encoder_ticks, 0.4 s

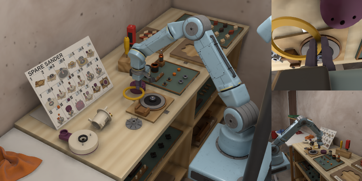R joints 23 41 26 95 -38 57 -3, 601 -62 891, 1 0 -100, 0 -100 0, 8. Torso joints 476. Base. Camera -183 1172 1948, 44 -67 -60, -84 -54 -1
2315,2516,2342,3132,1620,2691,2012,8,476,0,0,2048

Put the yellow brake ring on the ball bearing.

2406,2440,2358,3312,1639,2577,2026,0,476,0,0,2048
